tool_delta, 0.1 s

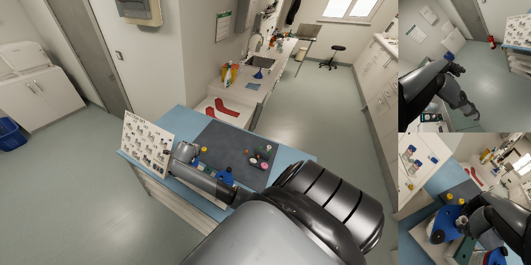R -40 640 443, 2 100 -2, 30 1 96, 20, tips 17 27 124, 25 64 124, 6 64 124, -14 43 56. L -577 224 -126, 0 100 0, 62 0 -79, 96, tips 17 13 122, 29 -106 123, 6 -107 125, -18 -107 121. Base. Head -38 45. Camera 825, 0 71 71, 100 0 0

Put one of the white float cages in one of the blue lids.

R500500505500500500485t501513497i500495499m500493497r500500501 L500500500 B500500500 E500500
